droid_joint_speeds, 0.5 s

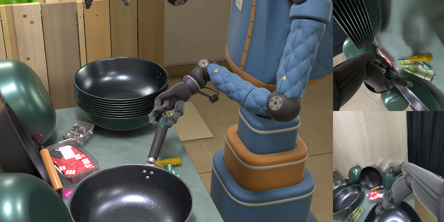R joints 40 31 -17 112 59 -68 49, 550 -128 419, 6 76 -64, 99 4 15, 96, tips 17 -13 122, 29 106 123, 6 107 125, -18 107 121. L joints 24 27 -65 111 -30 -89 -12, 452 197 136, 49 80 -34, -71 59 37, 24, tips 16 -27 123, 25 -69 124, 6 -68 124, -13 -41 58. Torso joints 412. Camera 828 1543 1008, -24 -83 -51, -96 27 1

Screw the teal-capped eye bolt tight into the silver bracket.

[0.00, 0.00, 0.00, 0.00, 0.00, 0.00, 0.00, 0.00, 0.000, 0.000, 0.000, 0.000, 0.000, 0.000, 0.000, 0.000, 0.000, 0.000, 0.000, 0.000, 0.59, -0.27, -0.11, -0.47, 1.38, -0.74, -1.57, 0.90, 0.000, 0.000, 0.000, 0.000, 0.000, 0.000, 0.000, 0.000, 0.000, 0.000, -0.002, -0.002, 0.001]
